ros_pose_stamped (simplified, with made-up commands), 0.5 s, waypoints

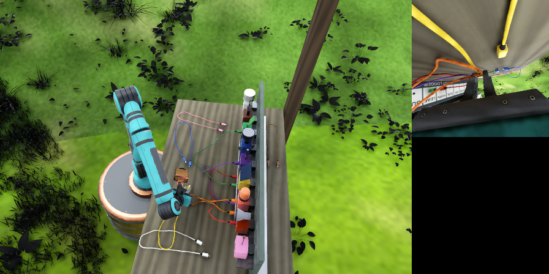R 413 -219 860, 12 81 -58, -99 15 1, 13. Base. Camera 662 -924 2198, -14 62 -77, 97 23 2
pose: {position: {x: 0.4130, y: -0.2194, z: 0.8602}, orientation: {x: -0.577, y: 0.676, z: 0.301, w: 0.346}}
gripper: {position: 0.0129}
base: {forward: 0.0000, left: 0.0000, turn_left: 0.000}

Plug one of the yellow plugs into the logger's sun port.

pose: {position: {x: 0.4240, y: -0.1065, z: 0.9018}, orientation: {x: -0.345, y: 0.846, z: 0.153, w: 0.376}}
gripper: {position: 0.0000}
base: {forward: -0.0001, left: 0.0000, turn_left: 0.000}
